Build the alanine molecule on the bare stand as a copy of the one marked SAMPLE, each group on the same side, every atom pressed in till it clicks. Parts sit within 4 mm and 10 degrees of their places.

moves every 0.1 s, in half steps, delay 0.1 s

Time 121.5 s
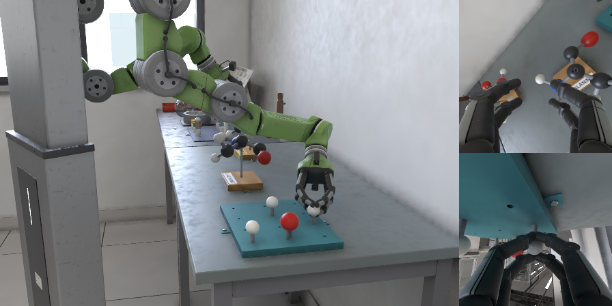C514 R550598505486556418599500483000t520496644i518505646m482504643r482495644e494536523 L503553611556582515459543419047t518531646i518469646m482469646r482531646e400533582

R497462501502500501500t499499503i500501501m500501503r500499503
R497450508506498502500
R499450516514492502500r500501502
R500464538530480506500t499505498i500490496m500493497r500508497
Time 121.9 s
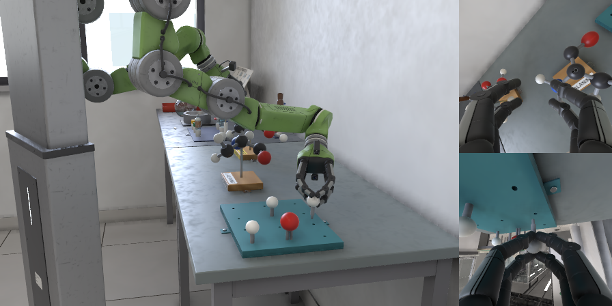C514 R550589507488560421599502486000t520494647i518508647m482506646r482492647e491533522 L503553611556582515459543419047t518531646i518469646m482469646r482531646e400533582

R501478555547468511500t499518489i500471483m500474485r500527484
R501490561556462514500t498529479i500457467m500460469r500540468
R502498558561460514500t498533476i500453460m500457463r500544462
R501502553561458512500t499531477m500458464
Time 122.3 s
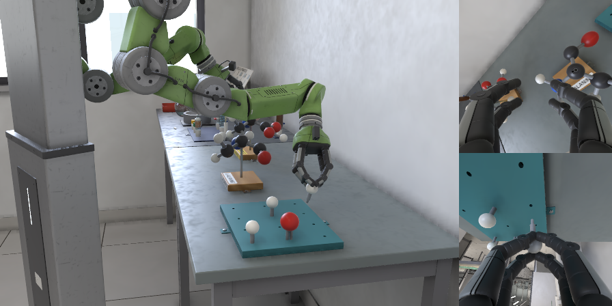C514 R551587520499585448598510515000t519497645i518506646m482503645r482494646e483532517 L503553611556582515459543419047t518531646i518469646m482469646r482531646e401533582

R501502549563458512500r500544463
R502504545563458514500
R503506543563458514500
R503508543563458512500
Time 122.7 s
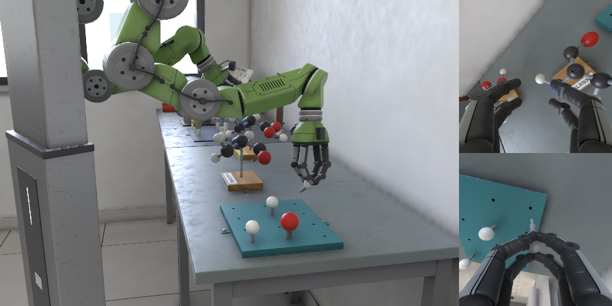C514 R551588531500600490587505549000t520497645i518506646m482503645r482494646e479533512 L503553611556582515459543419047t518531646i518469646m482469646r482531646e401533582

R503508543563458512500
R503506543563458512500
R503508543565458515500
R503510543565458515500
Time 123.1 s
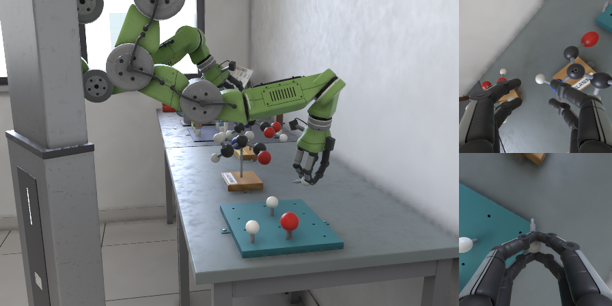C514 R552590542486593533568485571000t520497645i518506646m482503645r482494646e484534510 L503553611556582515459543419047t518531646i518469646m482469646r482531646e401533582

R502510545563458514500
R501510549563458512500
R498510552563460512500
R495510553561462514500
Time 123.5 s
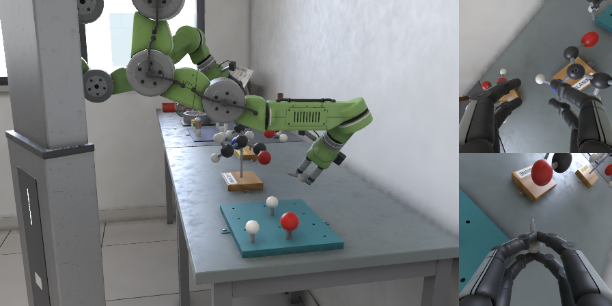C514 R551592553463568563548456576000t520497645i518506646m482503645r482494646e499533509 L503553611556582515459543419047t518531646i518469646m482469646r482531646e400533582

R491508554557462513500
R484504556551466511500
R476500553544472508500
R471494537526484504500
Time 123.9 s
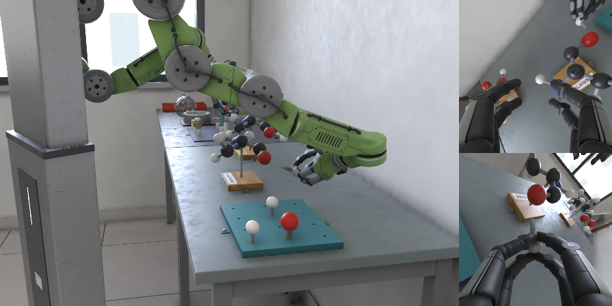C514 R548592565440538571535432565000t520497645i518506646m482503645r482494646e519530513 L503553611555582515459543420047t518531646i518469646m482469646r482531646e400533582

R472492520512492502500
R476494509
R484494503
R489496501
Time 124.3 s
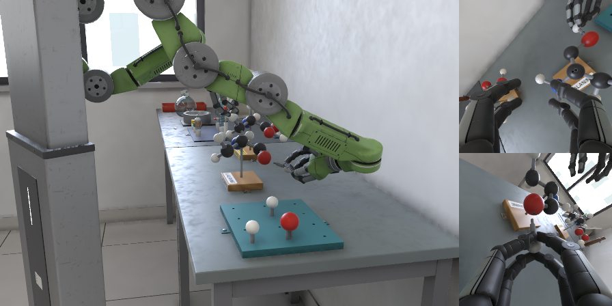C514 R544591568438533571533429562000t520497645i518506646m482503645r482494646e517530514 L503553611556582515459543420047t518531646i518469646m482469646r482531646e400533582

Re484516497
R497498501
hold
hold
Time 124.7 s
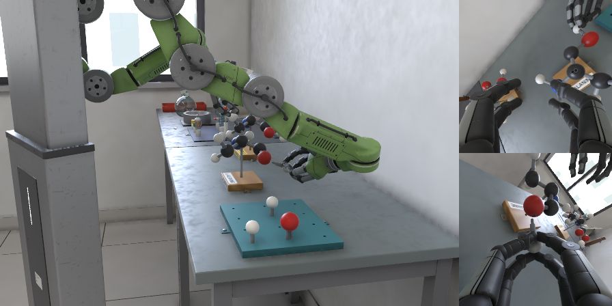C514 R543591568438533571533429562000t520497645i518506646m482503645r482494646e516531514 L503553611555582515459543419047t518531646i518469646m482469646r482531646e400533582

Re494506500
hold
hold
hold
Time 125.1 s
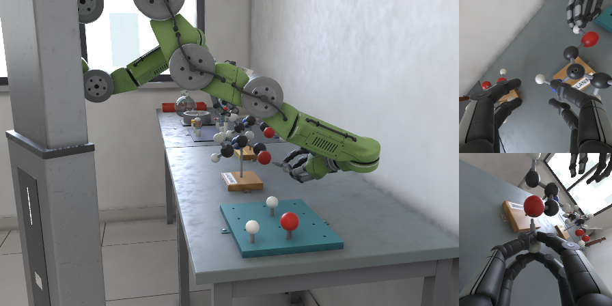C514 R543591568438533571533429562000t520497645i518506646m482503645r482494646e516532514 L503553611556582515459543420047t518531646i518469646m482469646r482531646e400533582

R498496499498504499500
R497494497498508499500
R495492496498508499500
R492492497498508499500
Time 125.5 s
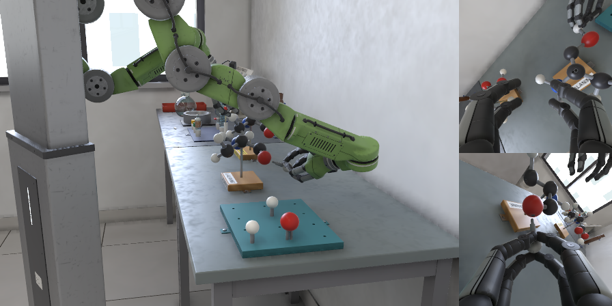C514 R543590568441534573535430562000t520497645i518506646m482503645r482494646e512533513 L503553611555582515459543419047t518531646i518469646m482469646r482531646e400533582

R492492499
R489494501
R489494501
R487496500
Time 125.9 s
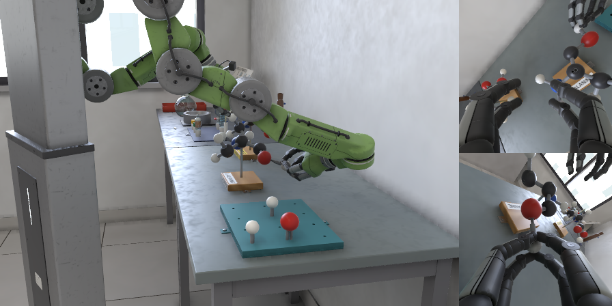C514 R542589568442535574537430562000t520497645i518506646m482503645r482494646e509533512 L503553611556582515459543419047t518531646i518469646m482469646r482531646e400533582

R487496502
R487494502
R487494502
R489494501
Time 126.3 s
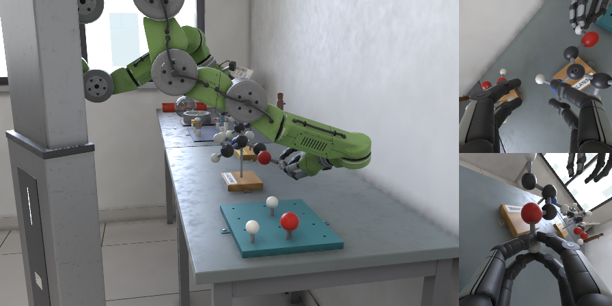C514 R540588568443535574537430562000t520497645i518506646m482503645r482494646e506534512 L503553611556582515459543420047t518531646i518469646m482469646r482531646e400533582

R487496502
R484494503
R480494502
R478494503
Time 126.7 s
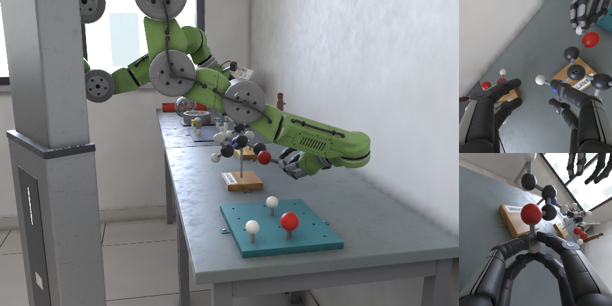C514 R539588568443535574537430562000t520497645i518506646m482503645r482494646e504534512 L504553611555582515459543420047t518531646i518469646m482469646r482531646e400533582

R496498501
hold
R494496500
hold
